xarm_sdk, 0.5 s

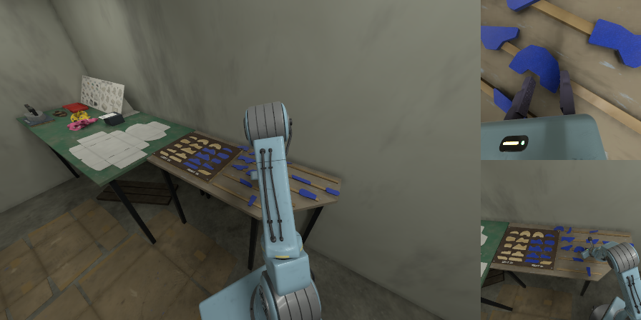R 531 -239 25, 67 -22 -71, -31 -95 0, 42. Head -26 38. Camera 18 147 620, 71 -35 -62, -44 -90 0
arm.set_servo_cartesian([531.0, -239.2, 25.2, -179.9, -44.8, -18.0])
arm.set_gripper_position(497)
head.move(-26.1, 38.0)

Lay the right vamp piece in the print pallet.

arm.set_servo_cartesian([530.9, -239.2, 25.3, -179.9, -44.8, -18.0])
arm.set_gripper_position(371)
